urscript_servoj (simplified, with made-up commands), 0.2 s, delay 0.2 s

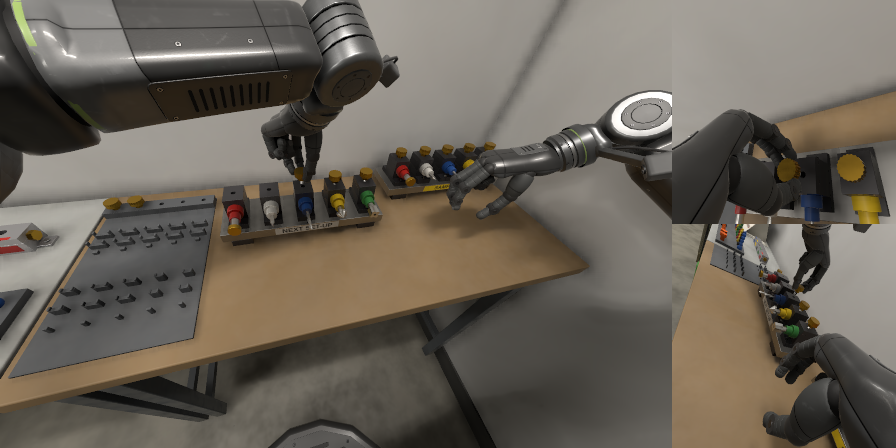R joints 94 84 -58 95 134 -80 -46, 456 -366 96, 0 27 -96, 44 86 25, 40, tips 15 19 125, 23 74 125, 6 75 125, -10 40 66, -21 39 60. L joints 133 -2 -95 74 81 -97 96, 579 -67 125, 0 1 -100, -91 -42 0, 19, tips 15 -29 124, 24 -62 126, 6 -63 125, -10 -42 56, -22 -42 51. Torso joints 118. Base. Head -15 31. Camera 217 -27 362, 66 -22 -72, -24 -97 7
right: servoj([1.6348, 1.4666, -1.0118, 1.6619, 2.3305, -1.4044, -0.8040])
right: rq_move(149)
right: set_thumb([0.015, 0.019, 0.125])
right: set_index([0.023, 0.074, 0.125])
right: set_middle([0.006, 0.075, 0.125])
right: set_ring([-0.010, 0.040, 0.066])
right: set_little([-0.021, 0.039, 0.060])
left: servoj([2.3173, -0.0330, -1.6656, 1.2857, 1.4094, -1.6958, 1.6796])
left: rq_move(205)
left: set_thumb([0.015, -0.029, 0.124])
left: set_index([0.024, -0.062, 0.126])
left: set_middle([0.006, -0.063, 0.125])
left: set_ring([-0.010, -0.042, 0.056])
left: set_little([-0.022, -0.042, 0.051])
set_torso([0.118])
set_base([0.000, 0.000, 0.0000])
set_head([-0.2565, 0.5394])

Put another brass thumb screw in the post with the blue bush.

right: servoj([1.6371, 1.4673, -1.0097, 1.6619, 2.3317, -1.4063, -0.8029])
right: rq_move(148)
right: set_index([0.024, 0.074, 0.125])
right: set_ring([-0.009, 0.040, 0.066])
right: set_little([-0.021, 0.039, 0.059])
left: servoj([2.3206, -0.0391, -1.6689, 1.2820, 1.4163, -1.6956, 1.6850])
left: rq_move(246)
left: set_thumb([0.017, -0.039, 0.122])
left: set_index([0.023, -0.056, 0.124])
left: set_middle([0.006, -0.060, 0.124])
left: set_little([-0.021, -0.042, 0.051])
set_base([0.000, 0.000, -0.0001])
